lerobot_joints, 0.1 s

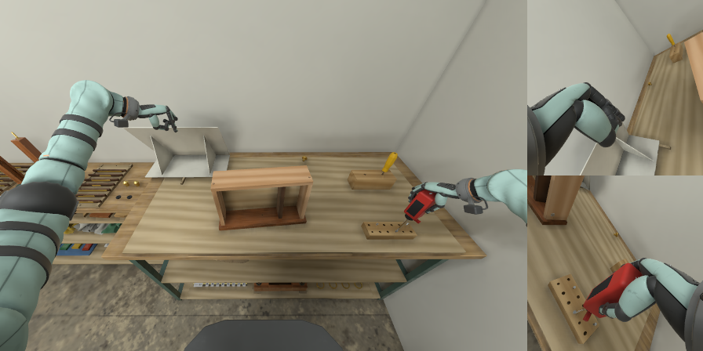R joints 10 73 -5 85 108 -69 -5, 451 -506 213, -1 4 -100, 94 34 0, 35, tips 11 15 104, 22 62 105, 2 64 105. L joints 63 46 -14 50 115 -88 -18, 644 300 376, 17 -30 -94, -67 66 -33, 0, tips 18 -37 68, 15 -40 105, 5 -37 63. Torso joints 386. Base. Head 0 42. Camera 86 -2 683, 73 0 -68, 0 -100 0
{"right_j1.pos": 10.5, "right_j2.pos": 72.8, "right_j3.pos": -4.6, "right_j4.pos": 84.5, "right_j5.pos": 108.4, "right_j6.pos": -69.5, "right_j7.pos": -5.3, "right_grip.pos": 44, "right_thumb_x.pos": 10.9, "right_thumb_y.pos": 15.4, "right_thumb_z.pos": 104.0, "right_index_x.pos": 22.0, "right_index_y.pos": 62.4, "right_index_z.pos": 105.2, "right_middle_x.pos": 1.8, "right_middle_y.pos": 64.1, "right_middle_z.pos": 104.8, "left_j1.pos": 63.0, "left_j2.pos": 45.7, "left_j3.pos": -14.1, "left_j4.pos": 49.8, "left_j5.pos": 114.7, "left_j6.pos": -88.0, "left_j7.pos": -17.6, "left_grip.pos": 0, "left_thumb_x.pos": 18.0, "left_thumb_y.pos": -37.3, "left_thumb_z.pos": 67.5, "left_index_x.pos": 14.8, "left_index_y.pos": -40.2, "left_index_z.pos": 104.7, "left_middle_x.pos": 4.9, "left_middle_y.pos": -36.9, "left_middle_z.pos": 62.6, "t1.pos": 385.9, "forward.pos": 0.0, "left.pos": 0.0, "turn_left.pos": 0.0, "pan.pos": -0.1, "tilt.pos": 42.0}

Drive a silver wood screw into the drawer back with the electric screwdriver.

{"right_j1.pos": 10.6, "right_j2.pos": 72.8, "right_j3.pos": -4.7, "right_j4.pos": 84.5, "right_j5.pos": 108.5, "right_j6.pos": -69.6, "right_j7.pos": -5.1, "right_grip.pos": 25, "right_thumb_x.pos": 18.5, "right_thumb_y.pos": 60.7, "right_thumb_z.pos": 81.9, "right_index_x.pos": 17.4, "right_index_y.pos": 35.0, "right_index_z.pos": 95.1, "right_middle_x.pos": 3.1, "right_middle_y.pos": 43.2, "right_middle_z.pos": 97.1, "left_j1.pos": 62.9, "left_j2.pos": 45.7, "left_j3.pos": -14.1, "left_j4.pos": 49.8, "left_j5.pos": 114.7, "left_j6.pos": -88.0, "left_j7.pos": -17.6, "left_grip.pos": 0, "left_thumb_x.pos": 18.3, "left_thumb_y.pos": -37.3, "left_thumb_z.pos": 67.2, "left_index_x.pos": 14.8, "left_index_y.pos": -40.0, "left_index_z.pos": 104.8, "left_middle_x.pos": 4.7, "left_middle_y.pos": -36.6, "left_middle_z.pos": 62.8, "t1.pos": 386.0, "forward.pos": -0.1, "left.pos": 0.1, "turn_left.pos": 0.0, "pan.pos": -0.1, "tilt.pos": 42.0}
